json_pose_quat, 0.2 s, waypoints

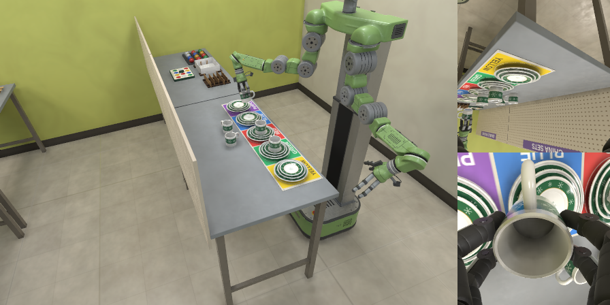R 417 -464 979, -8 36 -93, 8 93 35, 51, tips 19 -34 146, 18 33 146, -18 34 146, -18 -34 147. L 259 540 974, 41 -53 -74, 79 61 0, 126, tips 19 101 127, 18 -102 129, -18 -102 128, -18 102 129. Base. Camera 1071 1282 1919, -22 -76 -61, -94 33 -7
{"right": {"position": [0.417, -0.464, 0.979], "rotation": [0.046, -0.033, -0.982, -0.182], "gripper": 0.051, "thumb": [0.019, -0.034, 0.146], "index": [0.018, 0.033, 0.146], "middle": [-0.018, 0.034, 0.146], "ring": [-0.018, -0.034, 0.147]}, "left": {"position": [0.259, 0.540, 0.974], "rotation": [0.322, 0.410, 0.839, -0.156], "gripper": 0.126, "thumb": [0.019, 0.101, 0.127], "index": [0.018, -0.102, 0.129], "middle": [-0.018, -0.102, 0.128], "ring": [-0.018, 0.102, 0.129]}, "base": [0.000, 0.000, 0.000]}

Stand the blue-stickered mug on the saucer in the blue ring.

{"right": {"position": [0.418, -0.449, 0.975], "rotation": [0.020, 0.091, -0.983, -0.157], "gripper": 0.036, "thumb": [0.018, -0.019, 0.143], "index": [0.018, 0.012, 0.140], "middle": [-0.018, 0.011, 0.140], "ring": [-0.018, -0.011, 0.141]}, "left": {"position": [0.258, 0.541, 0.974], "index": [0.018, -0.102, 0.128], "ring": [-0.018, 0.103, 0.128]}}
